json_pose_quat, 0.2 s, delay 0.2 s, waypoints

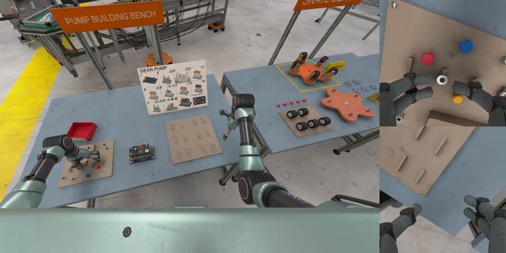R 523 -212 121, 0 0 -100, 81 -59 0, 69, tips 0 -44 146, 12 43 147, -12 43 146. L 390 544 16, 0 0 -100, -49 87 0, 27, tips 0 22 130, 12 -22 131, -12 -22 131. Base. Head 0 56. Camera 124 2 777, 55 0 -83, 0 -100 0
{"right": {"position": [0.523, -0.212, 0.121], "rotation": [0.001, -0.890, -0.455, -0.002], "gripper": 0.069, "thumb": [0.000, -0.044, 0.146], "index": [0.012, 0.043, 0.147], "middle": [-0.012, 0.043, 0.146]}, "left": {"position": [0.390, 0.544, 0.016], "rotation": [0.001, -0.251, 0.968, 0.000], "gripper": 0.027, "thumb": [0.000, 0.022, 0.130], "index": [0.012, -0.022, 0.131], "middle": [-0.012, -0.022, 0.131]}, "base": [0.000, 0.000, 0.000], "head": [-0.001, 0.981]}

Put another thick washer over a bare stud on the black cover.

{"right": {"position": [0.523, -0.213, 0.121], "rotation": [-0.002, -0.888, -0.459, 0.000]}, "left": {"position": [0.389, 0.542, 0.014], "index": [0.012, -0.021, 0.130], "middle": [-0.012, -0.021, 0.131]}, "head": [0.002, 0.981]}
